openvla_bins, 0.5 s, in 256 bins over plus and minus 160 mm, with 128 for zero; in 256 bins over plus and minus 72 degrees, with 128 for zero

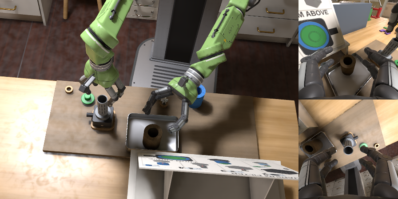R -140 -20 1212, -7 52 85, -86 -47 21, 60, tips 18 -38 146, 18 38 147, -18 38 146, -18 -37 146. L 31 60 1229, -64 77 -6, -75 -59 29, 78, tips 19 47 147, 18 -47 146, -18 -47 146, -18 47 147. Camera 2021, 7 -52 -85

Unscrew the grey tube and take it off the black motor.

123 164 185 128 128 128 122 128 128 128 128 128 128 128 128 128 128 128 128 122 127 127 136 151 142 115 128 118 128 128 139 128 128 140 128 128 117 127
